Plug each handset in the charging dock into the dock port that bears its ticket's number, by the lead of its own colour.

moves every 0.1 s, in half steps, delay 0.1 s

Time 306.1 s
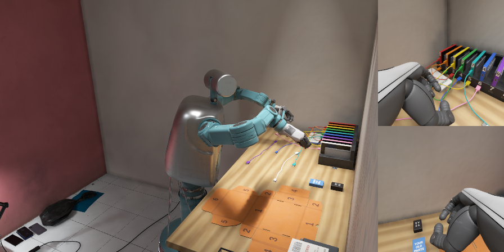C520 R626647574556579526543500410003t518534606i518560608m506544574e548610525 L645665696531579446413500450014t518473606i517432608m507456574e571631773

L493530419500538500500
L491532414500544500500
L490532411500546500500e535504469
L492532412500548500500
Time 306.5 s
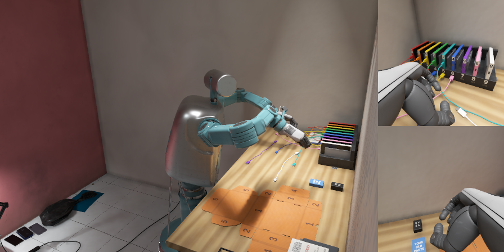C520 R626647574556579526543500410003t518534606i518560608m506544574e548610525 L643672678514579440403500477014t518473606i517432608m507456574e578634767

L491532409500548500500
L492534408500548500500
L492532408500548500500
L492532408498546499500
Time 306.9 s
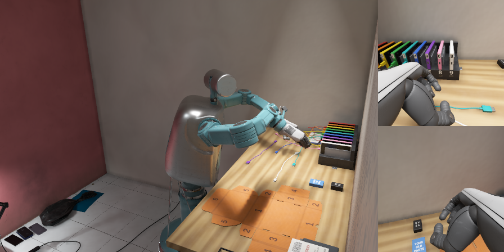C520 R626647574556579526543500410003t518534606i518560608m506544574e548610525 L641679658493579439401500512014t518473606i517432608m507456574e587635758

L491532409498542499500e544502430
L491534414500534500500e540504428
L493532419500524500500e532512431
L492536434500512500500e524520442
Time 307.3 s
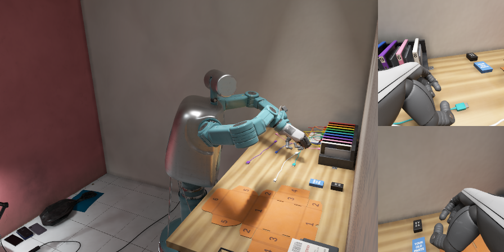C520 R626647574556579526543500410003t518534606i518560608m506544574e548610525 L638686639476579443408500539014t518473606i517432608m507456574e596636744

L494536452
L498524474
hold
hold
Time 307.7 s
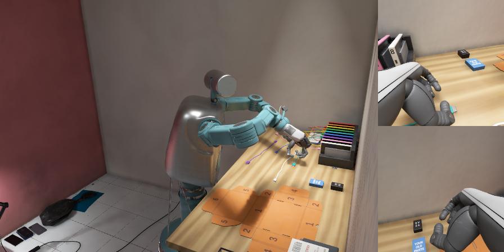C520 R626647574556579526543500410003t518534606i518560608m506544574e548610525 L637692631474579444409500542014t518473606i517432608m507456574e600640734

hold
L500502500
hold
L497512501500504500500
L492534502500510500500
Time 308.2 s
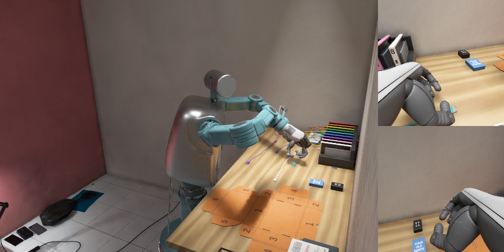C520 R626647574556579526543500410003t518534606i518560608m506544574e548610525 L637692631474579444409500542014t518473606i517432608m507456574e600640734

L490548502500512500500
L493546501500508500500
L495536502500504500500
L497522501
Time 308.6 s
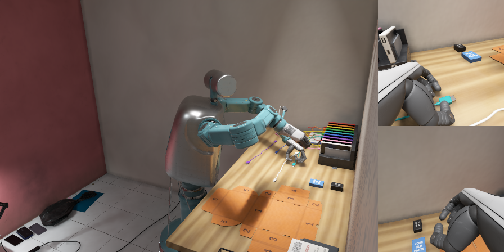C520 R626647574556579526543500410003t518534606i518560608m506544574e548610525 L636700631470579446412500548014t518473606i517432608m507456574e600644733

L500512500
L500504500
Lt499500500
hold
L500504500t500495500i500505500
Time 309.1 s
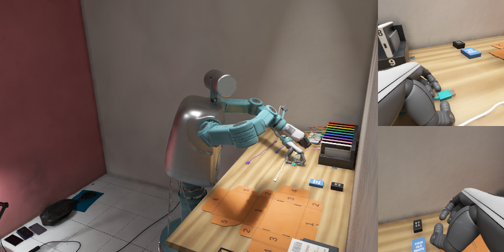C520 R625647574556579526543500410003t518534606i518560608m506544574e548610525 L635703631470579446413500549014t518473606i518432607m507456574e599646733

hold
hold
Li500504500
Li500504500
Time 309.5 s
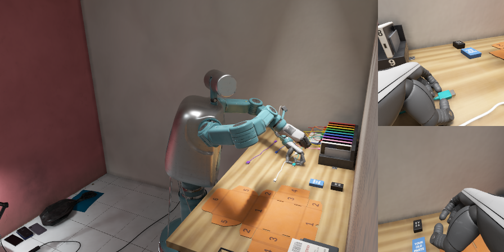C520 R625647574556579526543500410003t518534606i518560608m506544574e548610525 L635703631470579446413500549007t518469606i518437607m507456574e599646733

Lt499499501i500504501
Lt499498500i500504500
Lt499501500i500501500
Lt500498498i501502498m500500498
Lm500500497
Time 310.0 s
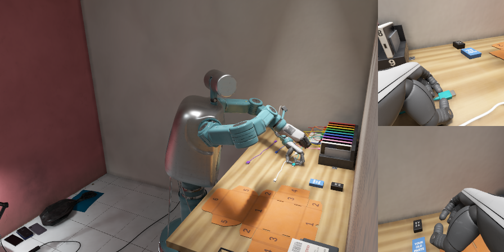C520 R625647574556579526543500410003t518534606i518560608m506544574e548610525 L635703631470579446413500549005t518468606i518440608m507456574e599646733

Lt500496499i501503499m500500497
Lt499497500m500500497
Lm500500497
hold
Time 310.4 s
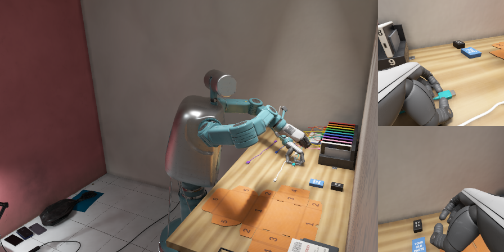C520 R625647575556579526543500410003t518534606i518560608m506544574e548610525 L635703631470579446413500549004t518467606i519440607m507456570e599646733

Li500503499m500500497
L500496500
L499482502t500498499m500500497
L500460504
L501440507t500499499i500502499m500500499
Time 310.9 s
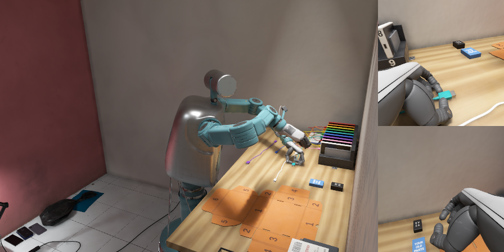C520 R626647574556579527543500410003t518534606i518560608m506544574e548610525 L635701631470579446413500549004t518467606i518440608m507456567e600645733

L500426513500498500500m500500501e496454520
L500414521500490500500e492446528
L501406528500480500500m500500502e487444534
L502406535500468500500
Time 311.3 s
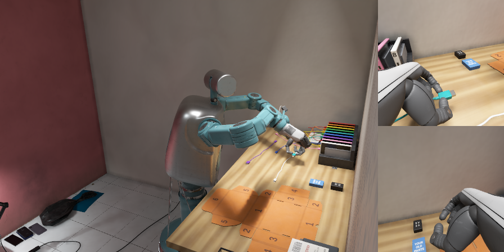C520 R626647574556579527543500410003t518534606i518560608m506544574e548610525 L635686634472579445411500546004t518467606i518440608m507456566e599636738

L501412546500460500500
L500426559500454500500
L499442570499450502500
L499456579499450502500i500503499
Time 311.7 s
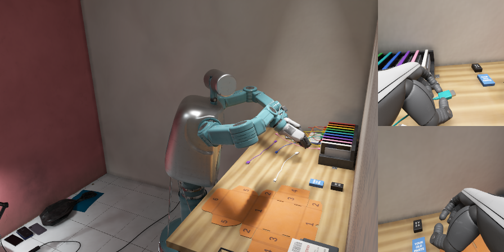C520 R626647574556579527543500410003t518534606i518560608m506544574e548610525 L636666646491579439401501515004t518467606i518440608m507456568e592626750

L499468588500452500500t501498499i501504498m500500499
L498480594500452500500m500500498
L499490597499454502500e460494549
L499498599501454503500t500497499m500500498e460494545
